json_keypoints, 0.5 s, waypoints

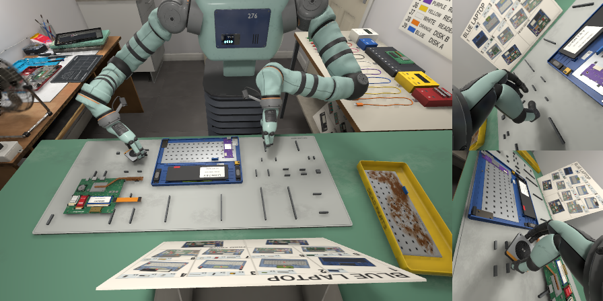R 431 -372 48, 0 0 -100, 65 76 0, 53, tips 13 6 105, 18 72 106, 4 72 105. L 430 66 79, 0 0 -100, -100 -3 0, 12, tips 14 -22 90, 14 -57 92, 5 -36 62. Base. Camera 928 -59 581, -68 -1 -73, 1 100 -1
{"right": {"points": [430.7, -372.4, 168.2, 407.4, -400.1, 48.1, 455.0, -344.8, 48.3], "thumb": [12.7, 6.3, 104.5], "index": [17.8, 71.9, 105.8], "middle": [3.6, 72.0, 105.2]}, "left": {"points": [430.7, 66.1, 199.0, 414.2, 65.6, 79.0, 446.5, 66.6, 78.9], "thumb": [14.1, -21.6, 90.5], "index": [14.3, -56.6, 91.8], "middle": [5.5, -36.4, 62.1]}, "base": [0.0, 0.0, 0.000]}

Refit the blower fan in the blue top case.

{"right": {"points": [409.8, -253.5, 171.0, 383.9, -266.4, 51.0, 435.8, -240.4, 51.0], "thumb": [12.7, 11.2, 104.5], "index": [17.8, 70.1, 105.8], "middle": [3.6, 70.1, 105.0]}, "left": {"points": [432.9, 68.8, 198.5, 416.3, 68.4, 78.6, 448.6, 69.5, 78.5], "thumb": [14.2, -21.6, 90.5], "index": [14.3, -56.6, 91.7], "middle": [5.5, -36.5, 62.2]}}
